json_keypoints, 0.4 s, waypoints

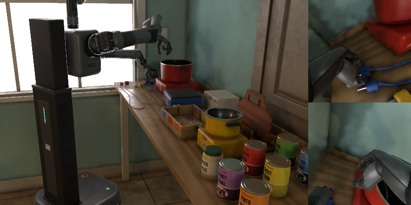R 730 -90 237, 8 8 -99, 68 -73 0, 35, tips 16 21 123, 26 72 125, 6 72 125, -13 40 67. L 699 -7 25, -18 -18 -97, -81 58 4, 21, tips 17 -20 124, 26 -72 125, 6 -44 75, -13 -40 67. Base. Camera -988 -1452 574, 73 61 -31, 65 -76 1
{"right": {"points": [719.6, -99.7, 356.3, 710.8, -70.1, 237.1, 748.2, -110.6, 237.1], "thumb": [16.5, 20.7, 123.3], "index": [25.8, 72.3, 124.9], "middle": [5.6, 72.2, 124.6], "ring": [-13.1, 40.2, 66.8]}, "left": {"points": [720.4, 14.7, 141.1, 682.4, 4.9, 25.8, 715.9, -19.1, 24.2], "thumb": [16.9, -20.2, 123.9], "index": [25.8, -72.1, 125.3], "middle": [5.6, -43.8, 75.2], "ring": [-13.1, -40.2, 66.8]}, "base": [0.0, 0.0, 0.000]}

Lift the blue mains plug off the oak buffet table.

{"right": {"points": [719.5, -98.7, 355.9, 710.1, -69.6, 236.6, 748.1, -109.7, 236.6], "thumb": [17.0, 20.3, 123.6], "index": [26.4, 73.0, 124.9], "middle": [5.6, 72.4, 124.7], "ring": [-12.9, 40.1, 67.0]}, "left": {"points": [720.2, 14.5, 138.5, 683.7, 3.7, 23.1, 714.4, -18.2, 21.7], "thumb": [16.9, -24.2, 123.9], "index": [25.8, -68.1, 125.3], "middle": [5.6, -44.0, 74.9], "ring": [-13.1, -40.2, 65.9]}, "base": [-0.2, 0.0, 0.000]}
